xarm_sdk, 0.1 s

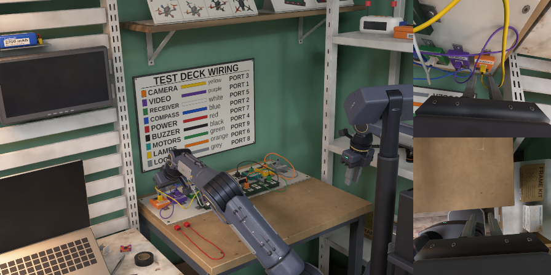R 288 -235 130, 21 0 -98, 0 -100 0, 27. L 722 278 85, 68 0 -73, -5 100 -5, 26. Base. Camera -767 988 821, 81 -49 -32, -53 -84 -5
right.set_servo_cartesian([287.6, -234.9, 130.1, -179.9, -11.9, 0.0])
right.set_gripper_position(209)
left.set_servo_cartesian([722.2, 277.5, 85.0, -176.2, 42.7, -174.5])
left.set_gripper_position(201)
base.move(0.0, 0.0, 0.0)

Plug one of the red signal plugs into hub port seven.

right.set_servo_cartesian([287.9, -235.0, 130.0, -179.9, -11.9, 0.0])
left.set_servo_cartesian([710.1, 276.8, 129.1, -158.3, 38.4, -147.1])
base.move(0.0, -0.1, 0.0)
